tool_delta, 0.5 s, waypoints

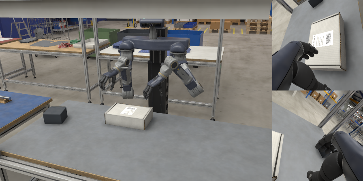R -214 612 1580, -25 93 -28, -63 -37 -68, 60, tips 15 10 124, 21 84 125, 4 84 125, -12 85 122, -27 87 109. L 95 617 1443, 4 100 0, 99 -4 16, 90, tips 15 6 124, 21 -99 125, 4 -100 126, -13 -100 122, -28 -99 105. Base. Camera 793, -1 37 93, 100 3 0

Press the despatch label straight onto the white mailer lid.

R501500500t500500500i500500500m500500500r500500500l499500500 L489539481504501483499t500500500i500499501m500500500r500500500l499499500 B500500500
